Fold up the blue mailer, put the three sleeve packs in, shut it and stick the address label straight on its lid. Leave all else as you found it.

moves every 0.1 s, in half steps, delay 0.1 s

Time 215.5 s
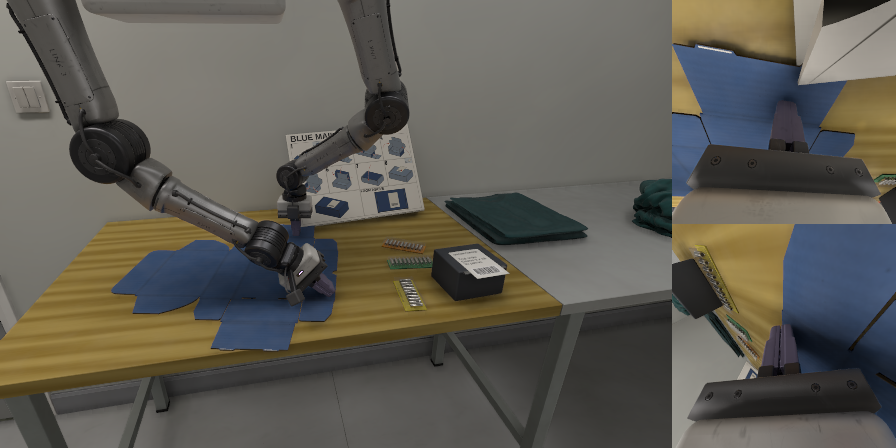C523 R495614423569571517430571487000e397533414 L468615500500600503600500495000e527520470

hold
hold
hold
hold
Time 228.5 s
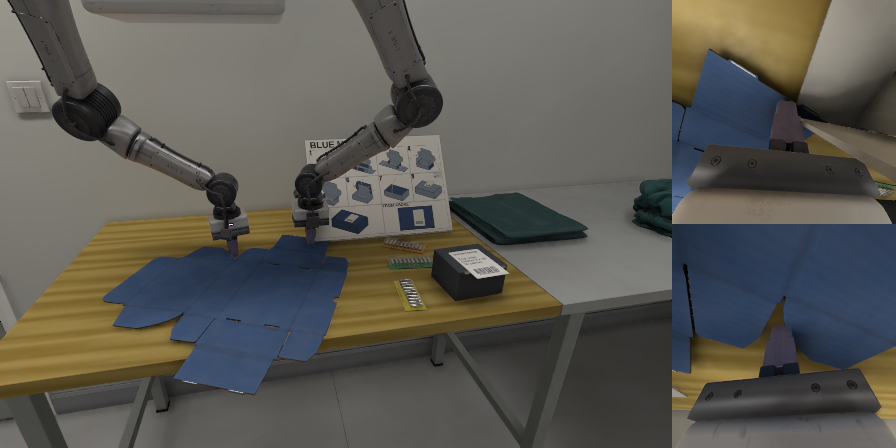C523 R428616471503600501408504461000e363520457 L479613485495599511597503523000e543515464

hold
hold
hold
hold
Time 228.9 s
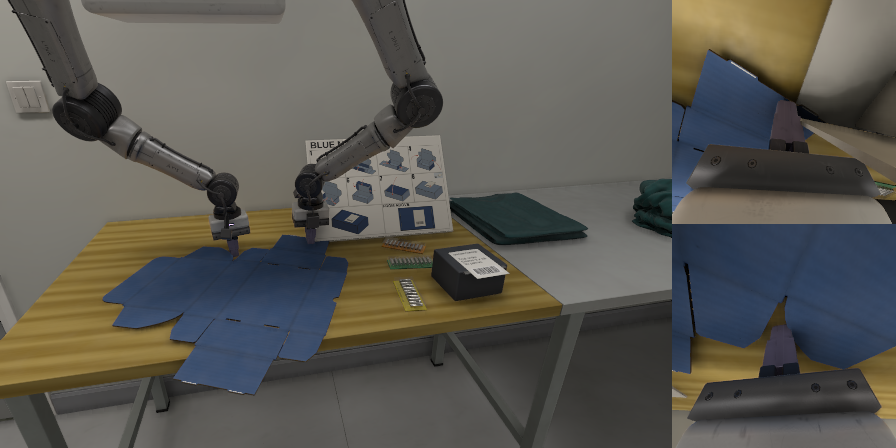C523 R428616471503600501408503461000e364520457 L479613485495599511597503523000e543515464

hold
hold
hold
hold
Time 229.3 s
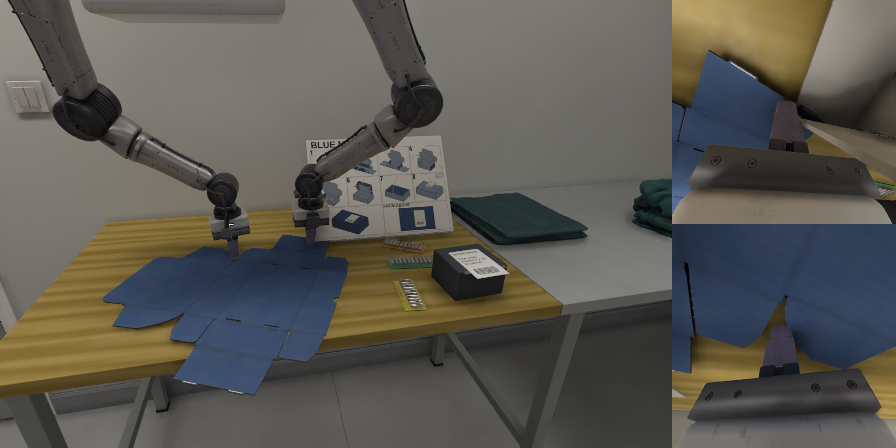C523 R428616471503600501408503461000e364520457 L479613485495599511597502523000e543515464

hold
hold
hold
hold
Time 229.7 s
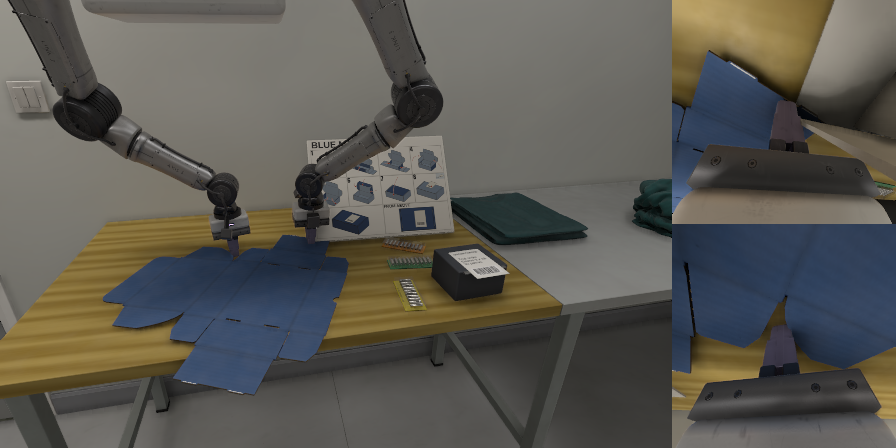C523 R428616471503600501408503461000e364520457 L479613485495599511597502523000e543515464

L533506513
hold
hold
hold
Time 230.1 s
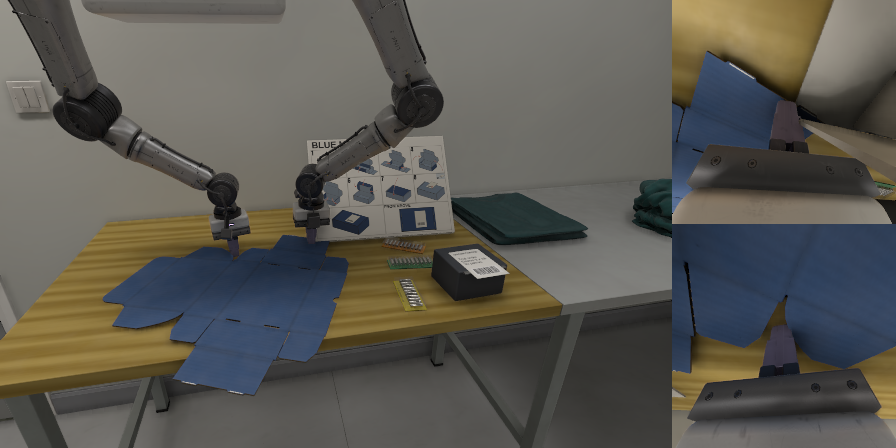C523 R428616471503600501408503461000e364520457 L480613485495599511597503523000e543515464

hold
hold
hold
hold
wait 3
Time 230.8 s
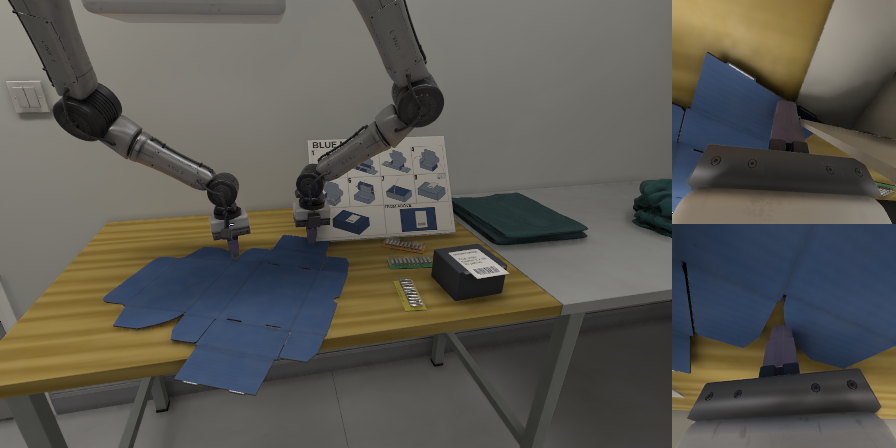C523 R428616471503600501408503462000e364520457 L480613485495599511597503522000e543515464

hold
hold
hold
hold
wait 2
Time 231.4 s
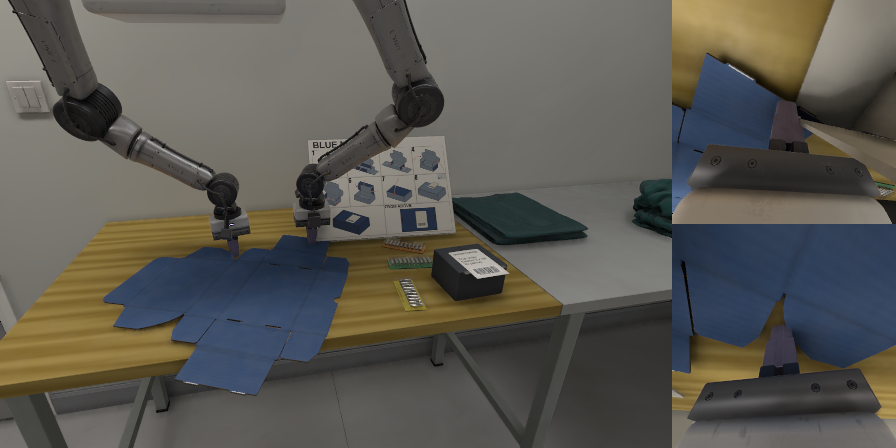C523 R428616471503600501408503462000e364520457 L480613485495599511597503522000e543515464

hold
hold
hold
hold
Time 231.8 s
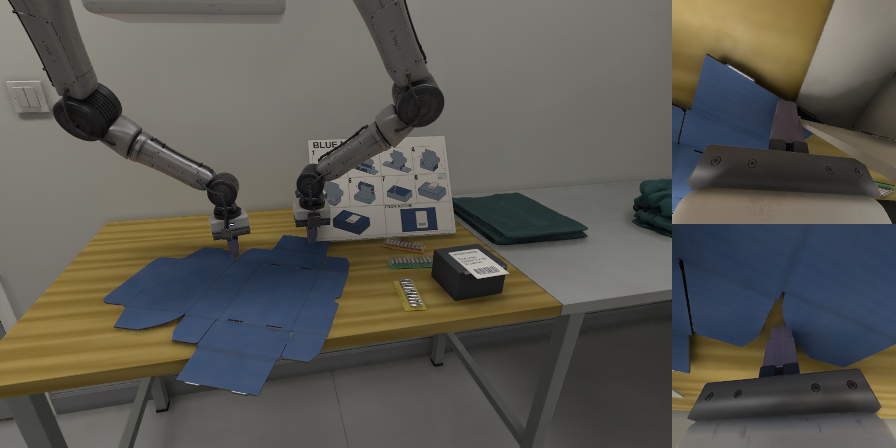C523 R428616471503600501408503462000e364520457 L480613485495599511597503522000e543515464

hold
hold
hold
hold
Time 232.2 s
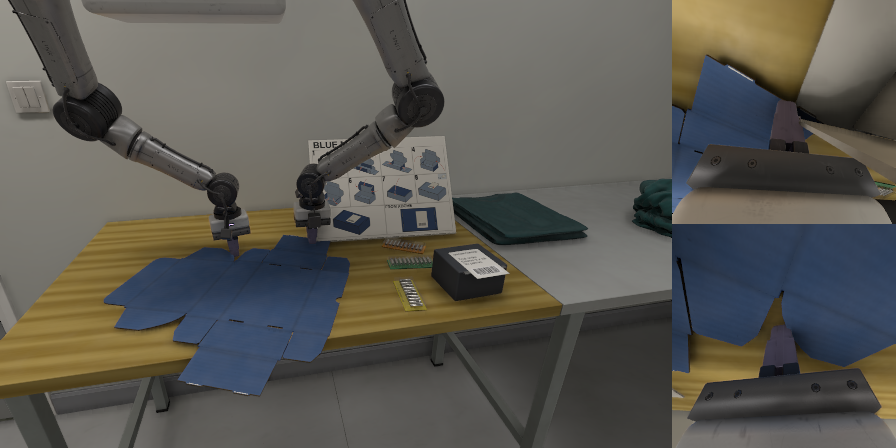C523 R428616471503600501408503462000e364520457 L480613485495599511597503522000e543515464

hold
hold
hold
hold
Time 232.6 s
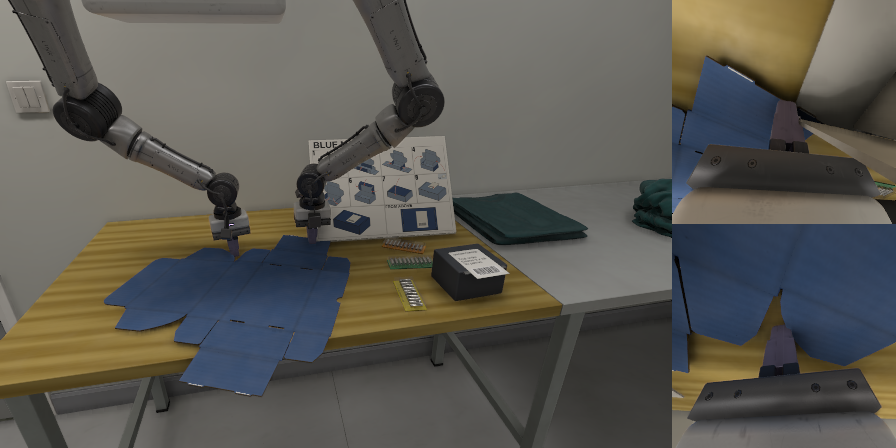C523 R428616471503600501408503462000e364520457 L480613485495599511597503522000e543515464

hold
hold
hold
hold
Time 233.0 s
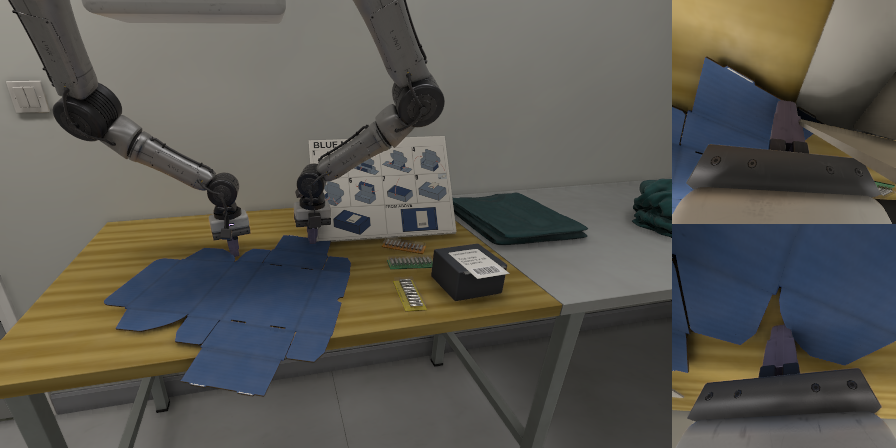C523 R428616471503600501408503462000e364520457 L480613485495599511597502522000e543515464

hold
hold
hold
hold
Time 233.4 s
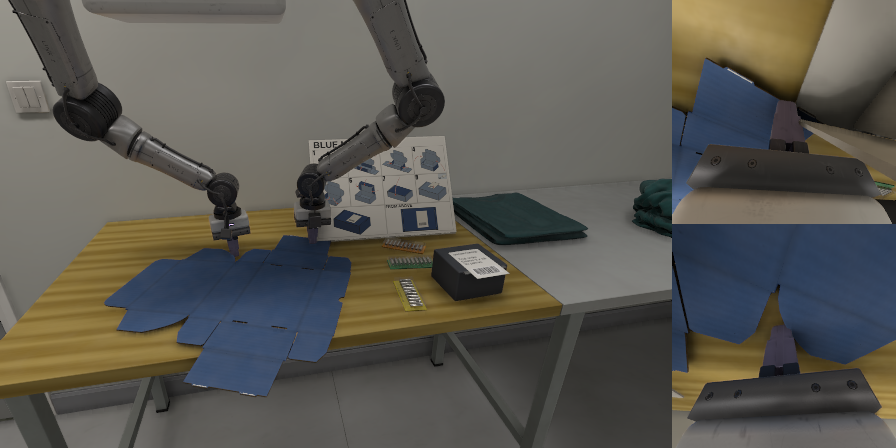C523 R428616471503600501408503462000e364520457 L481613485495599512597502522000e543515463

hold
hold
hold
hold
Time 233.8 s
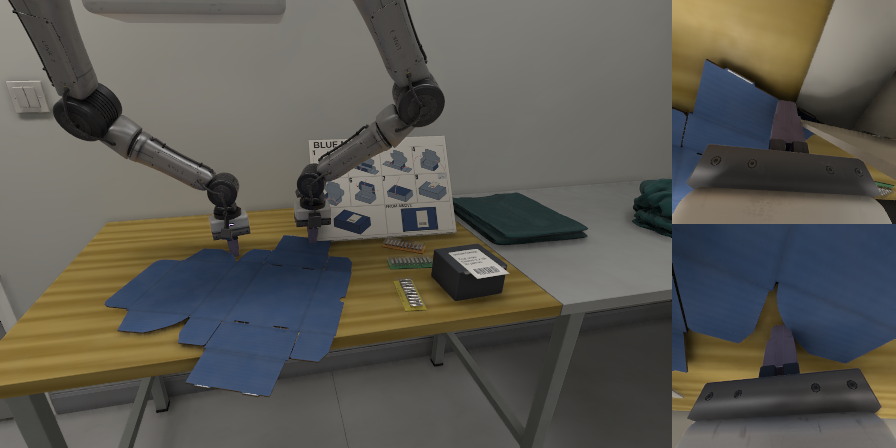C523 R428616471503600501408503462000e364520457 L481613486495599512597502522000e543515463

hold
R474514492 L521506505496498496500
R478514493 L518506502496492496500
R482514495 L516506499
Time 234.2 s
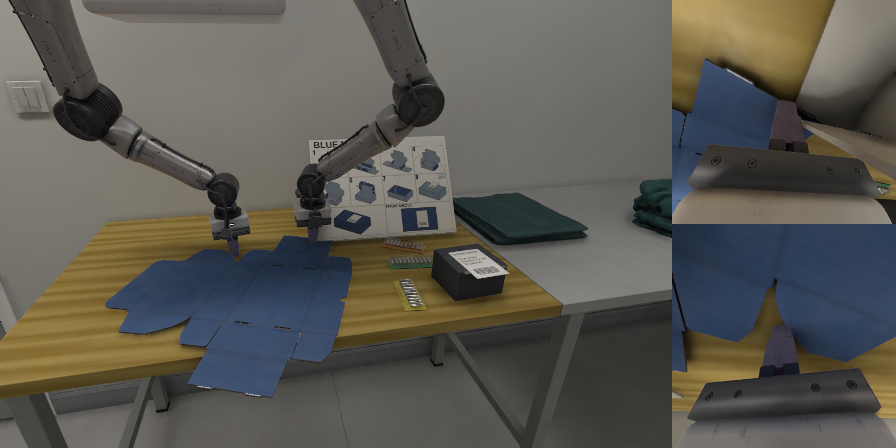C523 R428616471502600501408503462000e364520457 L481613485496599511597501525000e543515464

R485514495 L516506497
R486514496 L516506497
L516506497
L516506497497500497500
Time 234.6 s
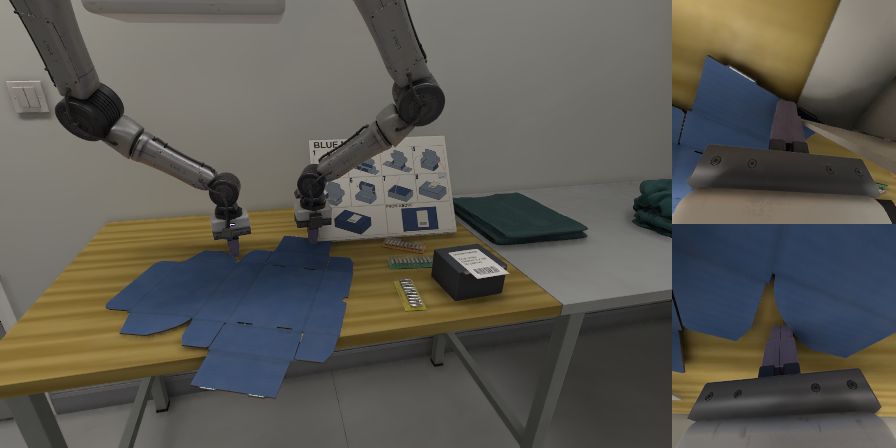C523 R428616471501600500407501462000e365520457 L481613484496599511596501527000e544515464

hold
L516504497
hold
L514506495
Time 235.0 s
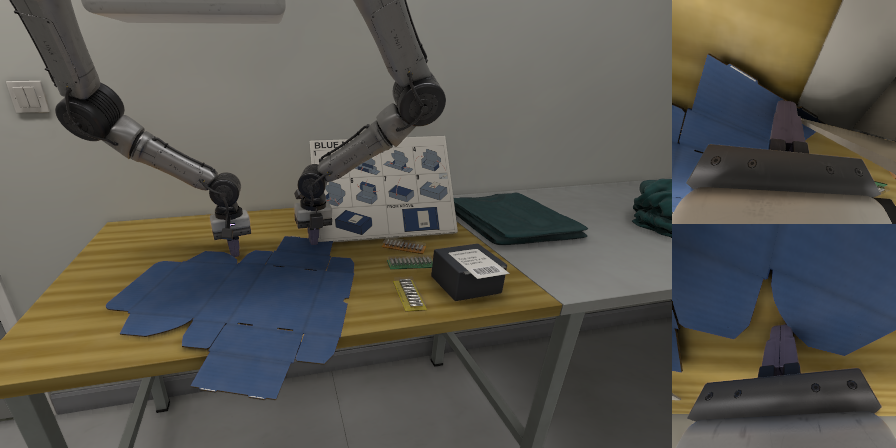C523 R428616471501600500407501462000e365520457 L481613484496599510596501527000e544515464

hold
L513504496
L512504495499500499500
hold
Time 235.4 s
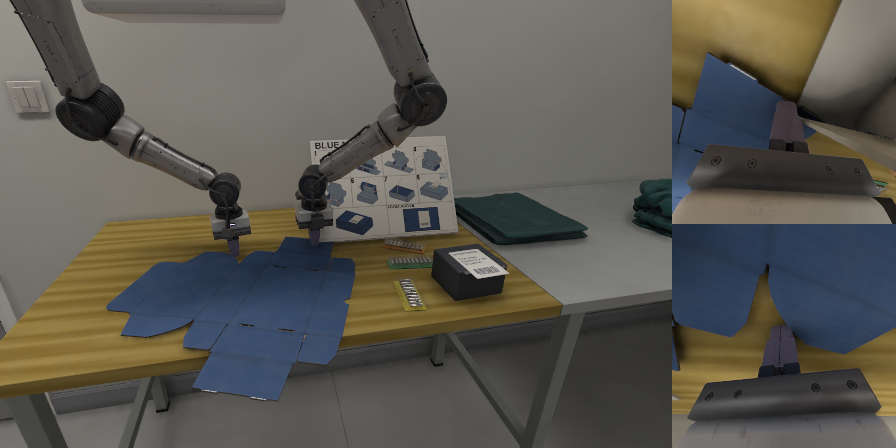C523 R428616471501600500407501462000e365520457 L482614483496599510596501527000e544515463

L509504495
L509504495
L506504495
L506504495
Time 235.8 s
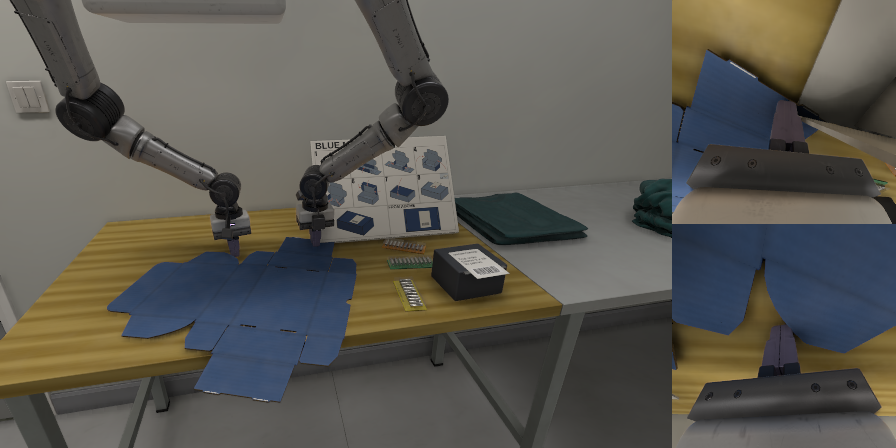C523 R428616471501600500407501462000e365520457 L483614482496599510596501528000e545514463

L506504495
L505504493
hold
L503504494
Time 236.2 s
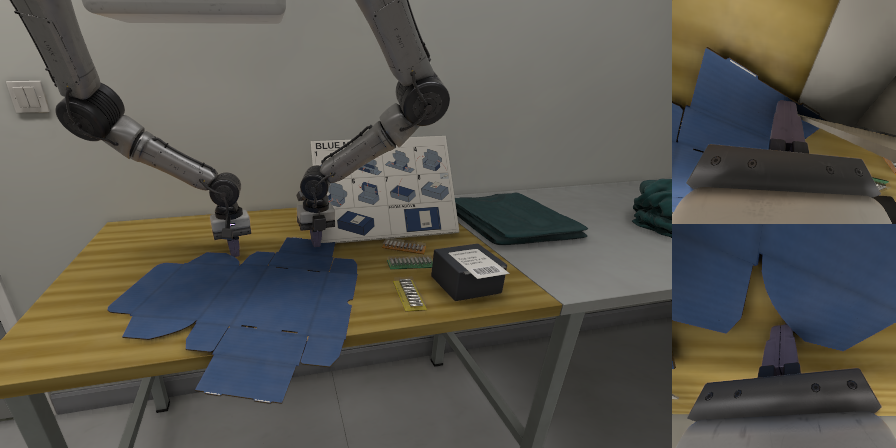C523 R428616471501600500407501462000e365520457 L483614481496599510596501527000e545514462

L502504493
L503504492
L502504493
hold
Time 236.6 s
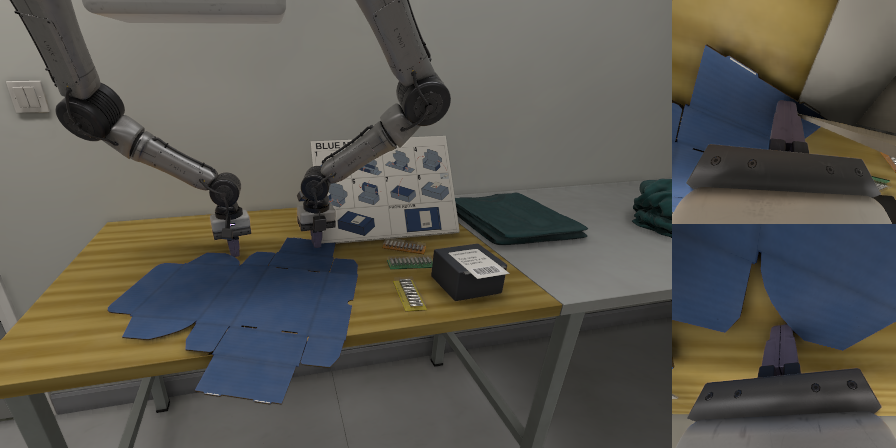C523 R428616471501600500407501462000e365520457 L484614480496599510596501527000e546514462

hold
L500502497
hold
hold
L499502499500498500500
